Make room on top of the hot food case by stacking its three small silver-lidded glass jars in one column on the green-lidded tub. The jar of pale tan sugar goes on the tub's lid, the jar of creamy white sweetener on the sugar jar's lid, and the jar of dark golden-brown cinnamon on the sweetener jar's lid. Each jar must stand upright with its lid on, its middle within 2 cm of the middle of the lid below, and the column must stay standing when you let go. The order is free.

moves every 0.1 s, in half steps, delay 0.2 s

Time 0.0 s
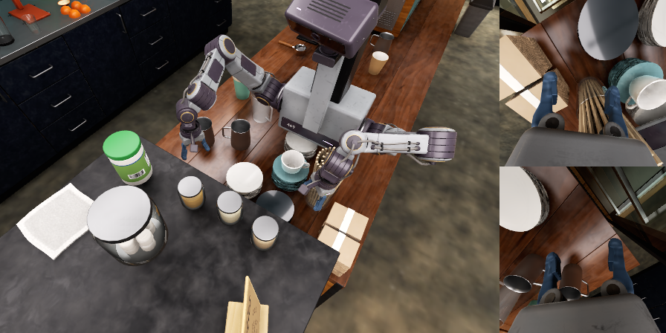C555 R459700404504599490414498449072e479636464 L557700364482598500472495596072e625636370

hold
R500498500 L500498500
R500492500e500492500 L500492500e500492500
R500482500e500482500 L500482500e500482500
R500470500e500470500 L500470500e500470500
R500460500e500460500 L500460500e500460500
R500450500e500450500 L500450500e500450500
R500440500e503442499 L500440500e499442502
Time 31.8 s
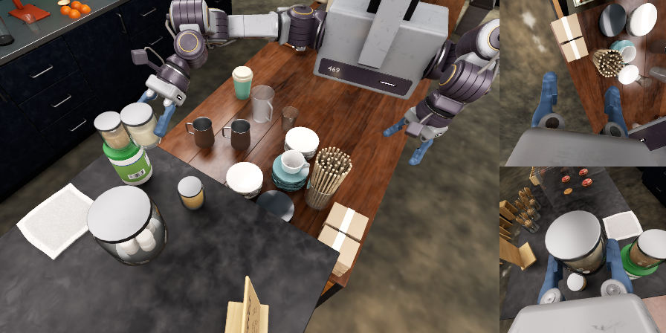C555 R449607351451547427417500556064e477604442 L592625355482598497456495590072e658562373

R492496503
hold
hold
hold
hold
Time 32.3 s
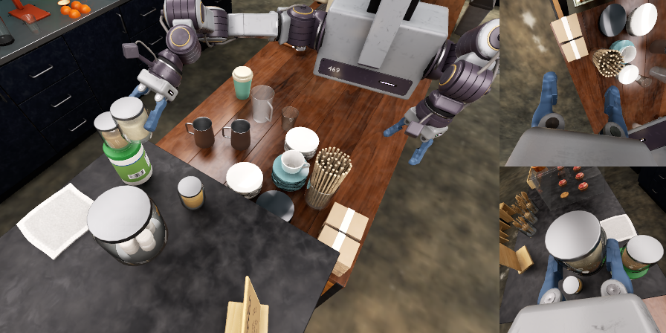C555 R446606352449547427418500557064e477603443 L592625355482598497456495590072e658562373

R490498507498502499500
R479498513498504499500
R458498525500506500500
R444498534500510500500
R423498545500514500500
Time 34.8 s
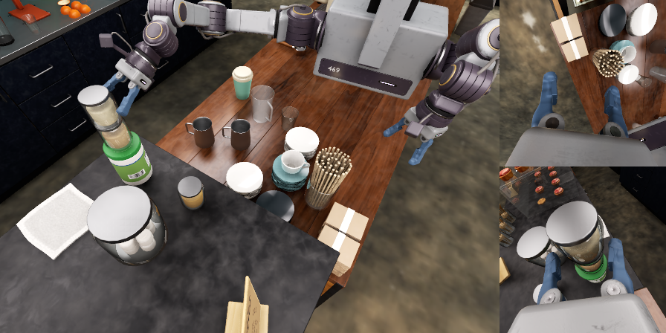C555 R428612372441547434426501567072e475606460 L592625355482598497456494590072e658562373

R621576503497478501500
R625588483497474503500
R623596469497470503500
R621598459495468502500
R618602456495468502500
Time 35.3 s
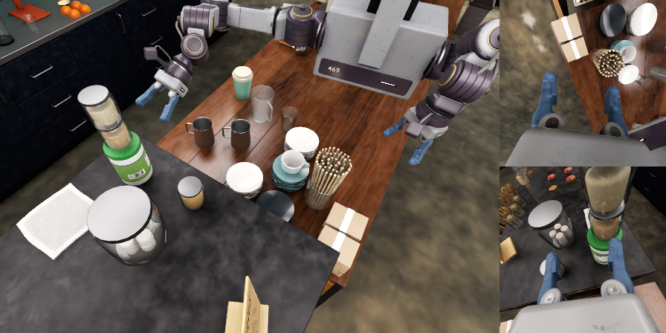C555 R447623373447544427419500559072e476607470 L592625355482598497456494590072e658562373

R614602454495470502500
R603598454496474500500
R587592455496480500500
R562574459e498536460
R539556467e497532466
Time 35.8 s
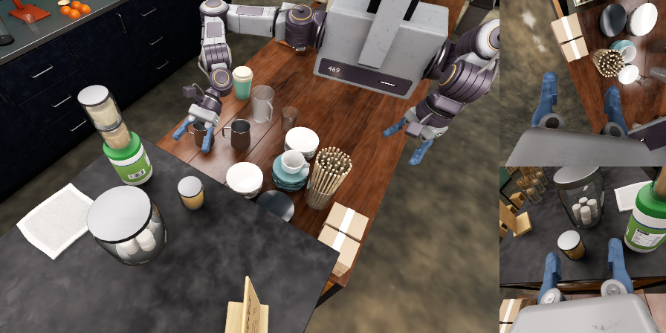C555 R468642364461542418409500542072e476611470 L592625355482598497456495590072e658562373

R519534478500496500500e499522478
Re501514487
hold
hold
hold
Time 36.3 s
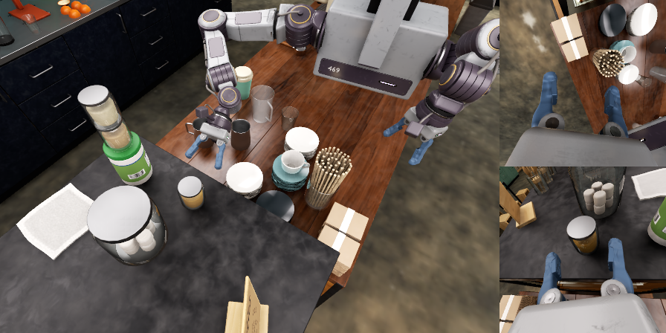C555 R475651359465541416408500538072e476616464 L592625355482598497456495590072e658562373

hold
hold
R498510495
R493522486
R488538473
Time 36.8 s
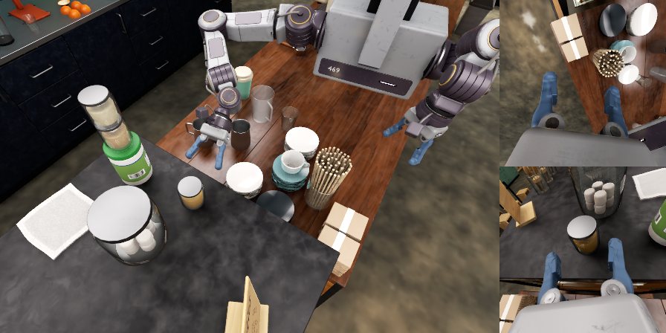C555 R475651359465541416408500538072e476617464 L592625355482598497456495590072e658562373

R484550462
R481554453
R479552447
R480542450497500501500
R483532455
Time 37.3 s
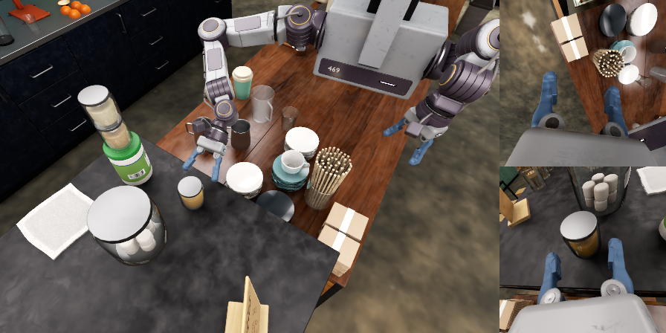C555 R472659353465541416408500538072e476620459 L592625355482598497456495590072e658562373

R486524463
R489518469500500500500
R494512480
R496506489
hold
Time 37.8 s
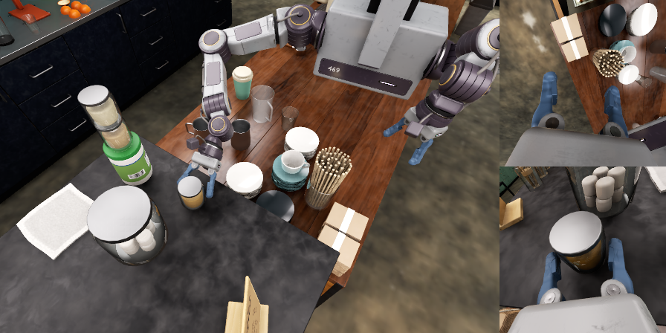C555 R469664345465540415407500538072e477625450 L592625355482598497456495590072e658562373

hold
hold
R500500500500500500460
R500500500500500500460
R500500500500500500460
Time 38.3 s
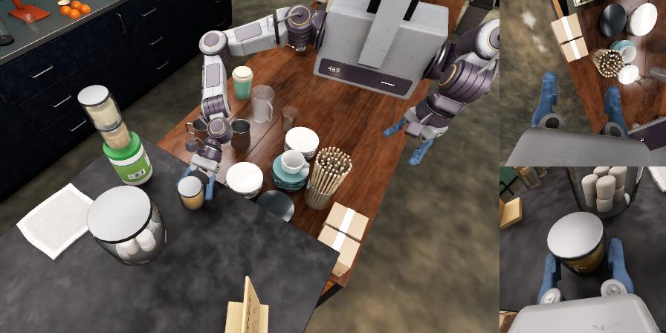C555 R469665344465541415407500538072e477625449 L592625355482598497456495590072e658562373

R500500500500500500460
R500500500500500500460
R500500500500500500490
R500500500500500500490
R500500500500500500490
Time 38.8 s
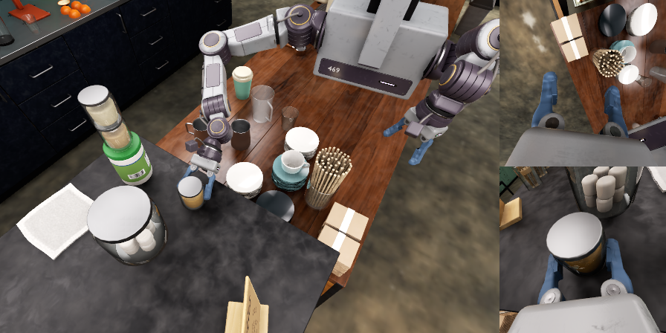C555 R469665344465541415408500538064e477625449 L592625355482598497456495590072e658562373

hold
hold
hold
hold
hold
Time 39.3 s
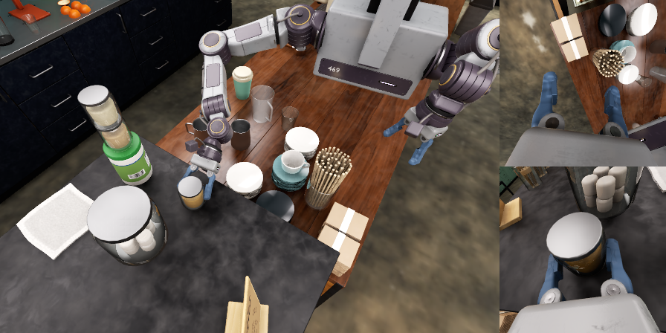C555 R469665344465541415408500538063e477625449 L592625355482598497456495590072e658562373

hold
hold
R500486500
R500468500
R495438502
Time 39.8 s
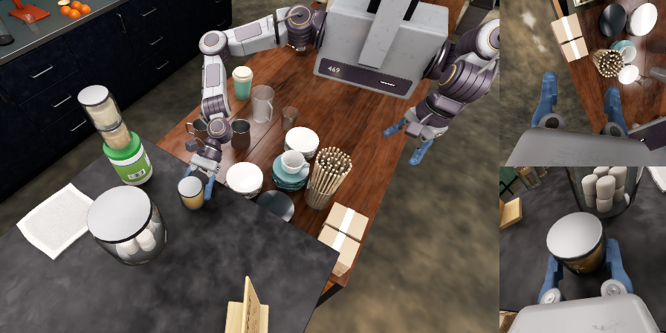C555 R469665344465541415408500538063e477625449 L592625355482598497456495590072e658562373

R488410501500504500500
R480384506500506500500
R473366508500510500500
R465354511500512500500
R462348512500514500500
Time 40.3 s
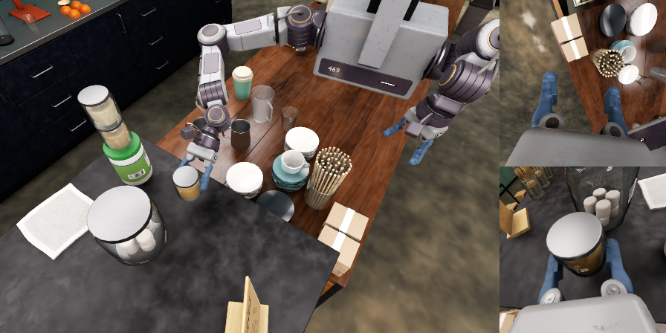C555 R467651344464541416408500540063e476620450 L592625355482598497456495590072e658562373

R459346515500516500500e498456484
R456346516500516500500
R456348516500516500500
R453348517498516499500
R452350516498516499500
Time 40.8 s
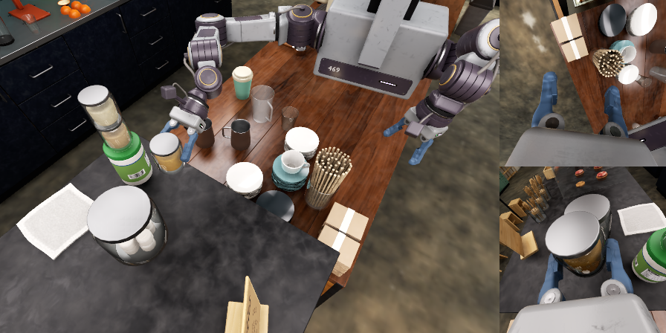C555 R459623347456541420412500548063e475611449 L592625355482598497456495590072e658562373

R449354517500514500500
R452368516500512500500
R453388517500510500500
R461414514
R469440511
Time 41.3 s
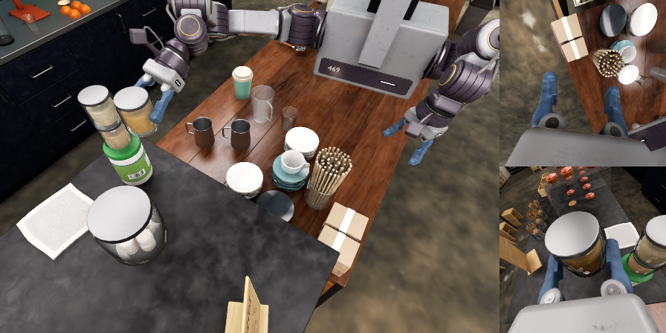C555 R450595350449541424417500556063e477600443 L592625355482598497456495590072e658562372

R482464507
hold
hold
hold
hold
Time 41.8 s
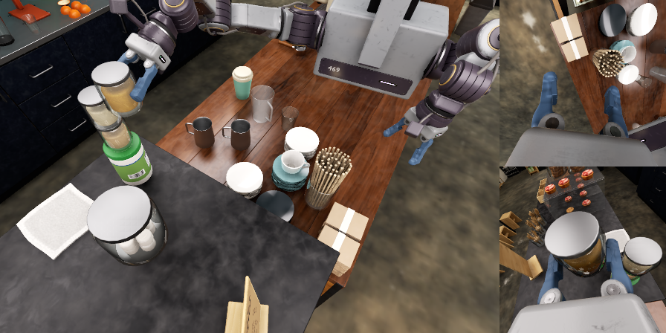C555 R445586352448541425418500557063e479593440 L592625355482598497456495590072e658562372

hold
hold
R486498507500502500500
R470498518500506500500
R444498532500510500500
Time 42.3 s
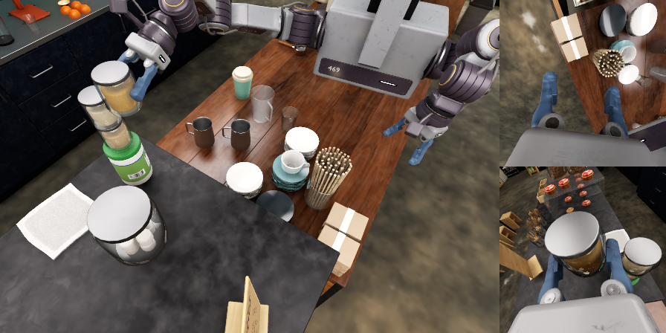C555 R445586352448541425418500557063e479593440 L592625355482598497456495590072e658562372

R423498547499516502500
R405500557499518502500
R398506562499520502500
R413516554e491516525
R434524541500510500500
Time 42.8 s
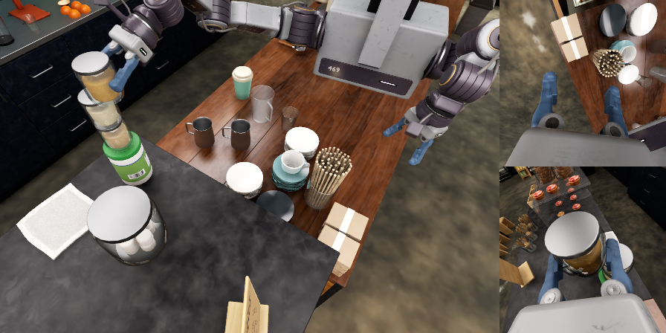C555 R431586361441541430424500565063e478593444 L592625355482598497456495590072e658562372

R461528524
R481528514
R493520506
hold
hold
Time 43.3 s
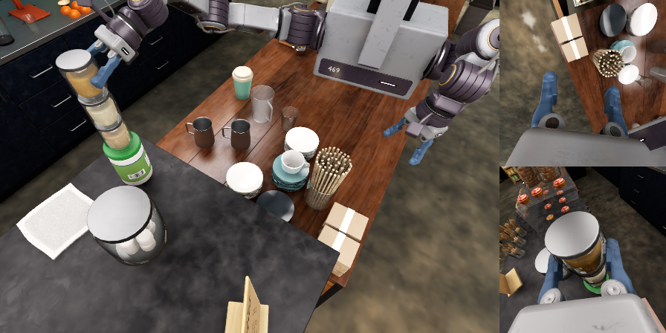C555 R423590366438541433427500568063e477596447 L592625355482598497456495590072e658562373

hold
hold
R501500498500500500510
hold
hold
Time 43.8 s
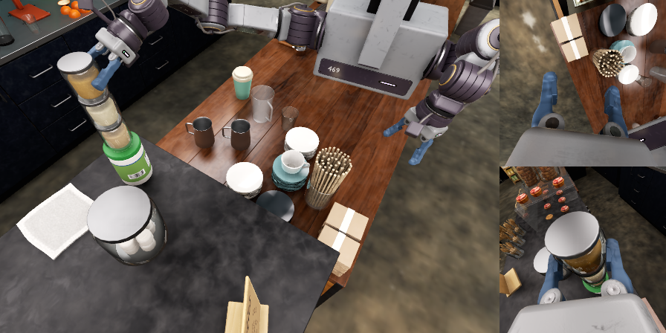C555 R422591366438541433427500568063e477597448 L592625355482598497456495590072e658562373

hold
R506500507
R516500518
R531500538
R550500559
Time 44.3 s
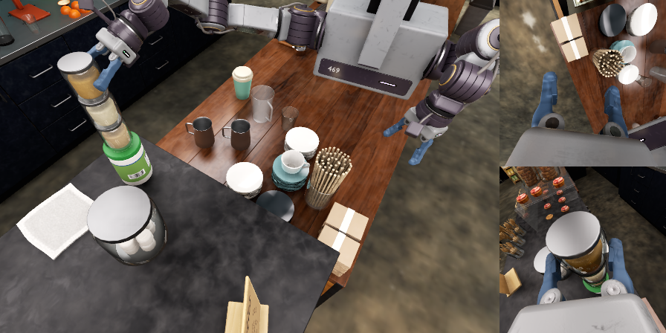C555 R423591366438540433427500568072e477597448 L592625355482598497456495590072e658562373

R568496578
R580492592500500500500e499502582
R579488589e503496578
R566490575e506490562
R547494553
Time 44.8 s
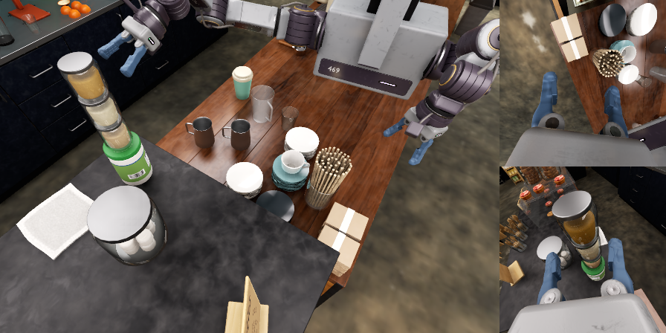C555 R434590379438540433427500568072e476599459 L592625355482598497456494590072e658562373

R526496531
hold
hold
hold
hold
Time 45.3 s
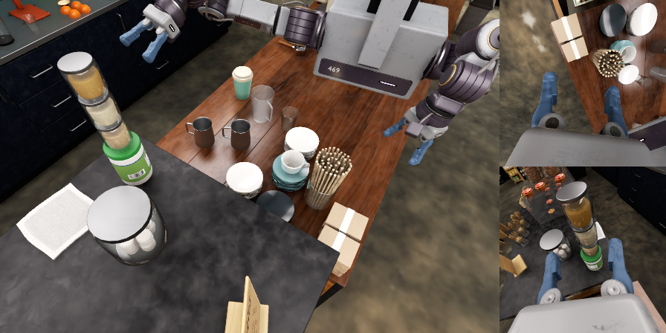C555 R442589387438540433427500568072e477598467 L592625355482598497456494590072e658562373

hold
hold
hold
hold
hold
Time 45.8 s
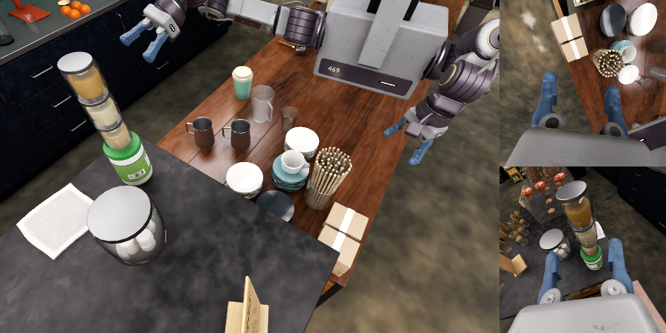C555 R442589387438540433427500568072e477598467 L592625355482598497456495590072e658562373

hold
hold
hold
hold
hold
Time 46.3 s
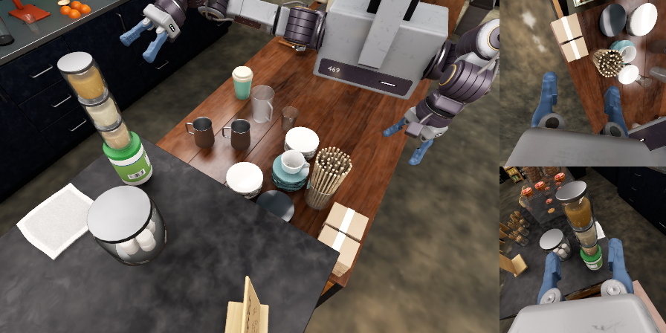C555 R442589387438540433427500568072e477598467 L592625355482598497456495590072e658562373

hold
hold
hold
hold
hold
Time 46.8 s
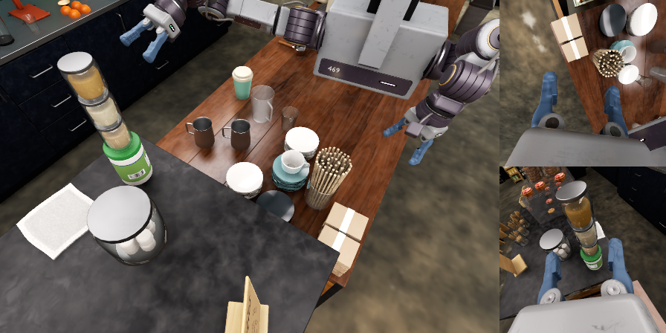C555 R442589387438540433427500568072e477598467 L592625355482598497456495590072e658562373

done
